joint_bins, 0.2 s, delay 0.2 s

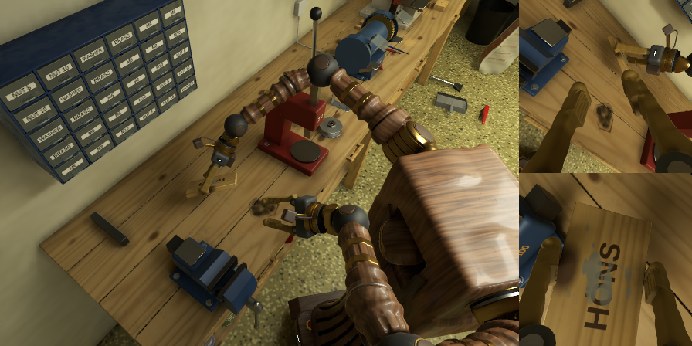R joints 118 60 40 90 -59 -28 -157, 585 -371 133, 53 34 -78, -11 -88 -46, 89. L joints 121 8 74 122 43 59 156, 425 -131 295, 68 -54 -50, -4 -70 71, 36. Torso joints 437. Camera 518 287 977, -10 -62 -78, -99 15 1

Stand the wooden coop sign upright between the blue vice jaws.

104 129 161 131 141 116 117 191 119 110 130 97 151 127 126 92 128
